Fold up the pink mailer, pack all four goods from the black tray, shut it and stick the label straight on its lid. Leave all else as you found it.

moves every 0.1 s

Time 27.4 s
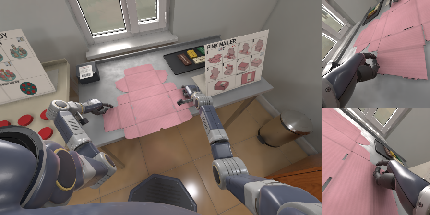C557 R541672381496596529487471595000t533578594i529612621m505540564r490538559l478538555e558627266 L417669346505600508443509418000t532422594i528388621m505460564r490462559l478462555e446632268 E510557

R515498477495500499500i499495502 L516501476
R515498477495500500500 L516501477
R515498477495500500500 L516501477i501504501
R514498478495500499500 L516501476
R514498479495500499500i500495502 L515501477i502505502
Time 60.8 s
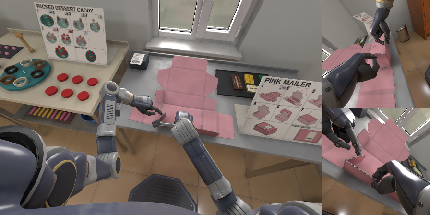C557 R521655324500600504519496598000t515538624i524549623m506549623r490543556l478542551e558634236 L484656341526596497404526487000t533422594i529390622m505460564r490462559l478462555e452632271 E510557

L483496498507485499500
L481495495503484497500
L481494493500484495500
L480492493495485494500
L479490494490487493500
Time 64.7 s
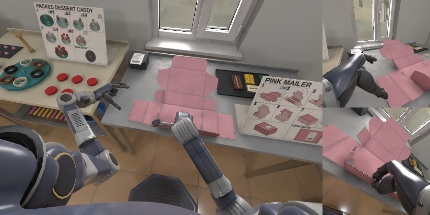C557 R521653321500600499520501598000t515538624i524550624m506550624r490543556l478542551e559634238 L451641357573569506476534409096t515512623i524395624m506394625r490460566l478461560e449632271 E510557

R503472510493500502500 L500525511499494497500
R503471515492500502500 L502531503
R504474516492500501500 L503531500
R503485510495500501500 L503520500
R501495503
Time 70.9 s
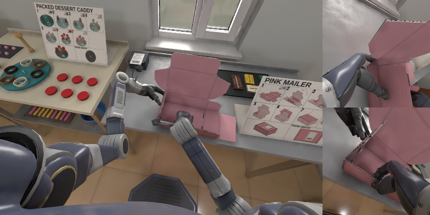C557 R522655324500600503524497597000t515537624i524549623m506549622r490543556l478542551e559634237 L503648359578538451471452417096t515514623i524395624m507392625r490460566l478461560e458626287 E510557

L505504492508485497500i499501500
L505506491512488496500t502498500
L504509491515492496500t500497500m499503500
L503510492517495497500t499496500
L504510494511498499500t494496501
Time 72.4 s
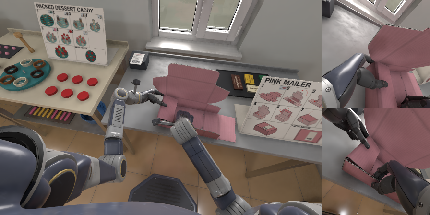C557 R522655324500600503524497597000t515537624i524549623m506549622r490543556l478542551e559634237 L505651358587540472482473405063t526483627i523406628m506404626r490460563l479461557e457632270 E510557

R500515498 L503504500500501501500t493474496i500514502r500500497l501500498
R500515499498501499500 L502504499499501501500t493469487i500526497m500531495r500500497l501500498
Lt492481492i500524496m500526496r500500497l500500498
R500512498t503522491i497493497m499492496 L501505498t491495496i500514496m500519497l500500498
R500504498t500502500i500499500m500499500 Lt490504501i500508498m500514499r500499497l500500498
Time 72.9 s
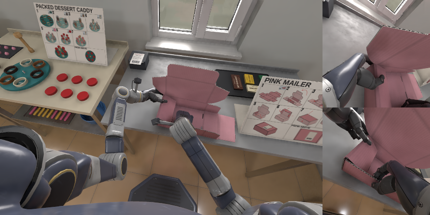C557 R521655323500600502525498597000t514537624i523549623m505549623r490543556l478542551e558634238 L505651359587540471482472406038t525470622i523420625m506415625r490460559l479460554e457632271 E510557

R501490498t500499500i500501500m500501500 L499505495t490505501i500505499m500511499l500499498
R503472499499500500500t500498500i501503500m501502500 Lt492505501i500501500m500507500
R505460504501501502500t501499499i501504500m500504500 Lt492504500m500504499r499498500l500499500
R507465510503502506500t501496499i501509501m500509501r500499502l500499501 Lt493503501i500498500m500502500r500499501l500500501
R509476515505503510500t501489500i501516502m500517502r500498504l501498503 Lt493502501r500500503l500500502
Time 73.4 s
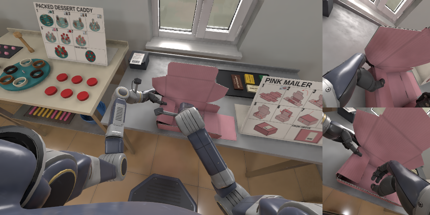C557 R524640326494600504527498596010t515531624i525556624m506556624r490542557l478541552e559633245 L505651358587540471482471406045t522479624i523421625m506418625r490458558l478459553e457632270 E510557

R511485519507504512500t500491500i500515501r501497505l501497504 Lt494501500i500499500r500501503l501501503
R510489520509505514500i499510501m501510501r500499506l501499505 Lr500501503
R509491520509505514500t500499500 Lt494500500i500499500m501502500r500501503l501501502
R499493519508504511500i499502500m500502500r500500504l500500503 Lt494499500l500500502
R480497517505503506500i500501500r500500502 Lr500500502
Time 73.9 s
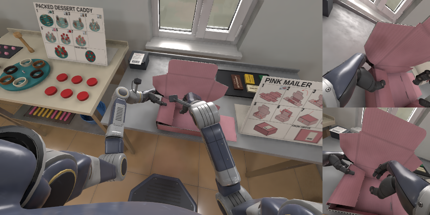C557 R524635338472594519536492593031t515523624i524569625m506570625r490540564l479539558e559633244 L505651358587540471482471406050t521483624i523419625m507418626r490460563l479461557e457632270 E510557

R469507513502501503500r500500502l500500502 Ll500500502
R472524508 Lr500500501
R482532504 Lr500500501
R491527501
R497520500
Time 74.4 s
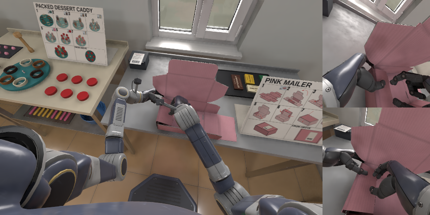C557 R514647342471594520536491593031t515523624i524570625m506570625r490541566l478539559e558633246 L505651357587540471481471406050t521483624i523419625m507418626r490459564l479461558e457632270 E510557

R498518499 Lt494499500
R498515499 Lr500500501
R499508499
hold
hold
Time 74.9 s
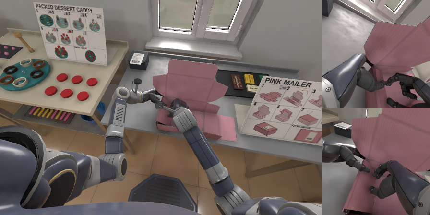C557 R513652342471593520536491593031t516524624i524570625m506570625r490541566l478539559e558633244 L505651358587540471482471406050t521483625i523419625m507418626r490459565l479461558e457632270 E510557

R501501499500498499500 L499501499496497501500
R502501499500497499500t499499500 L499499499492494501500t494500500m500501500
R502501499500496500500 L499498499492494501500t496503500i500499500r500500501l500500501
R502501499500496500500 L500497499492495501500t498507500i500497500m499499500
R501500499 L500496499495498501500t499508499i500496500m499497499
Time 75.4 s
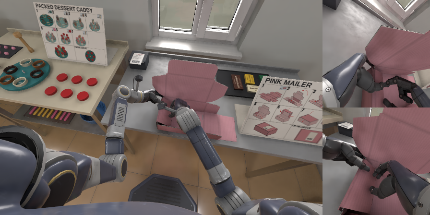C557 R514652342470594518531492595031t515524624i524570625m506570625r490541566l478539559e558633242 L506650357588538473491458410056t515488625i523417625m506416626r490460566l479461559e457632269 E510557

L499497498498501501500t500505500m499498499
L498498498498503500500t500505500i500496500m500496499
Rt499499500 L498498498499504500500m500497500
Rt499499501 L498498498499505500500t500505500i500495500m500495500
L498498498499507500500
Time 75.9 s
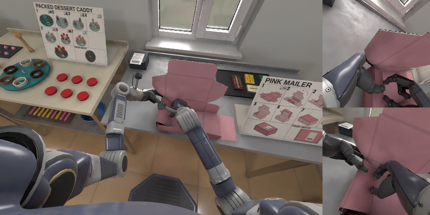C557 R514652342470594518531491595031t515524624i524570625m506570625r490541566l478539559e558633242 L505649356586538465484455412070t515495624i524411625m506410625r490459566l479461559e458631273 E510557

L498498499500509500500t500505500i500495500m500496500
L497498500501510500500t500504500
L495498500502514500500t500505500i500495500m500496500
L494499500503517499500t500504500
L494500500506516497500t500505500i500496500m500496500
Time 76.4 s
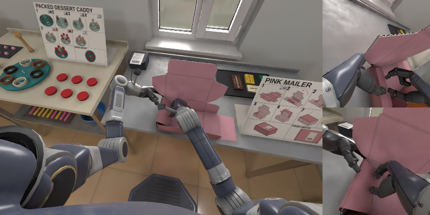C557 R514652342470594518531491595031t515524625i524570625m506570625r490541566l478539559e558633242 L502649356575538446462459417082t515502624i524405625m506405625r490459566l479461559e457627283 E510557

L495502499509513496500i500496500m500496500
L495503497511508494500t500504500i500495500m500495500
Rt500499499 L496504495512504493500t500503500
L497506494513500493500t500504499i500496500m500496500
L498506493513496493500t500504499m500496500
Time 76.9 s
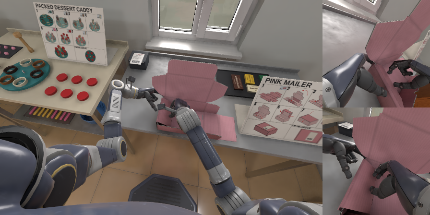C557 R514652341470594518531491595031t515524624i524570625m506570625r490541566l478539559e558633242 L500651354575542448450484415096t515508624i524397625m506398625r490459566l479461559e456627283 E510557

L499506494509493495500t500505499i500496499m500495500
L499506495505491497500
L500505495504491498500
R499502499 L500503495503491498500
R497510498 L501501497501494499500
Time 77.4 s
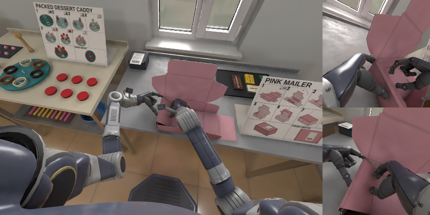C557 R514653342470594518531491595031t515523624i524570625m506570625r490541566l478539559e558633242 L500654353584542465464494407096t515513623i524393624m506394625r490459566l479461559e456632271 E510557

R493518496t500499501
R489520496
R487520496 Li500501500
R487514498t502497501 L501501499501499500500t501498501
R488508499 L502502498501497500500t503496502
